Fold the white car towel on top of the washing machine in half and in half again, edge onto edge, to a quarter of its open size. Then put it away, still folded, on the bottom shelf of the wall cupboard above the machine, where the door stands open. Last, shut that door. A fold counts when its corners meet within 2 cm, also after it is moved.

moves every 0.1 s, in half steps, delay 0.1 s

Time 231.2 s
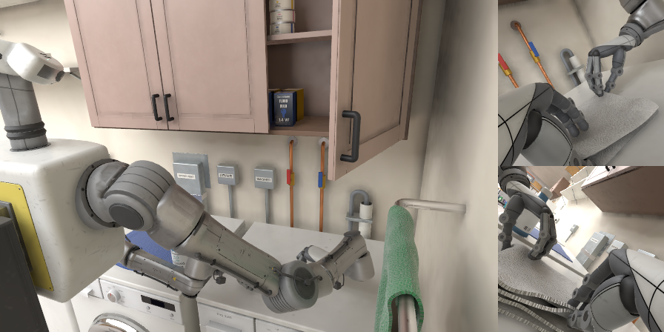C519 R537679481460583539441444558003t516538636i526557636m506557637r489552632e516622393 L497681473544589511431542441040t514477634i525421636m507421635r489420631e372635471

Rt502519494
Rt502519494
Rt502519494
Rt502519494 Lt500503500
R496492500t502519494
R496482502t502519494
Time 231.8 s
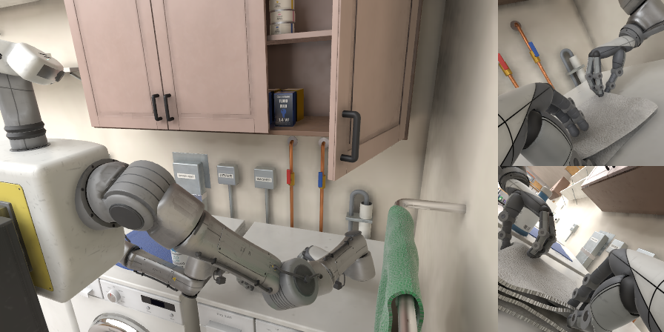C519 R538680482460583539441444558003t516538636i526557636m506557637r489552632e516621395 L497681473544589511431542441040t514477634i525421636m507421635r489420631e372635471

R492470503t502519494
R490462505t502519494
R487458507t502519494e509494485
R487458509t502519494
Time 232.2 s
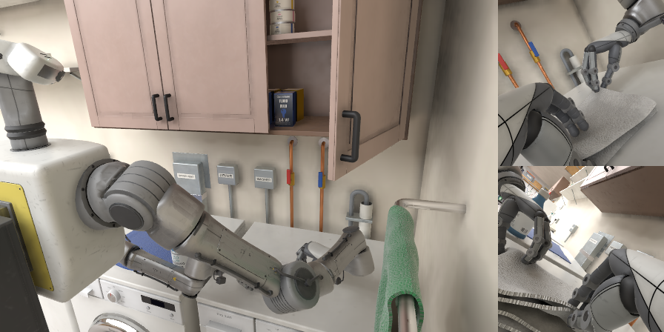C519 R537675483460583539441444558003t516538636i526557636m506557637r489552632e517622392 L497681473544589511431542441040t514477634i525421636m507421635r489420631e372635471

R487462509t502519494
R487466509t502519494 Lt500502500
R491476507t502519494
Rt502519494
